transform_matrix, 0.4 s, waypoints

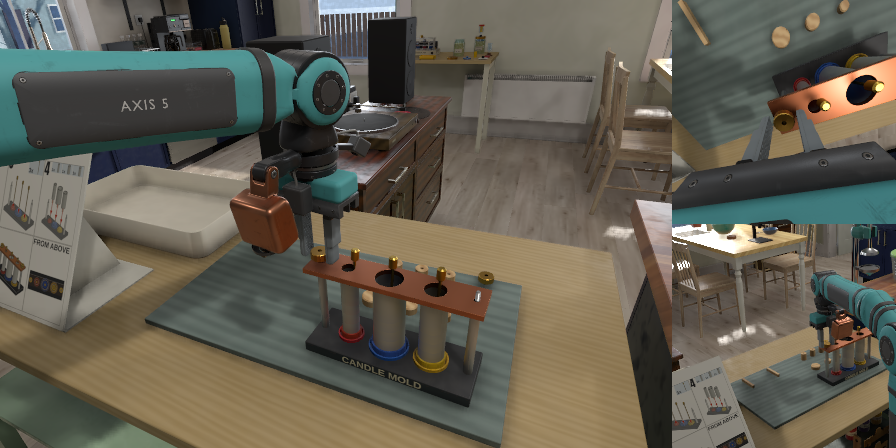R 583 -284 174, 0 0 -100, -26 -97 0, 35. Camera 120 -495 489, 82 32 -48, 34 -94 -5
matrix: 0.967 -0.256 -0.002 0.583 -0.256 -0.967 -0.004 -0.284 -0.001 0.005 -1.000 0.174; gripper: 0.035

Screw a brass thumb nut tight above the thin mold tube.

matrix: 0.895 0.446 0.005 0.582 0.446 -0.895 -0.001 -0.285 0.004 0.003 -1.000 0.174
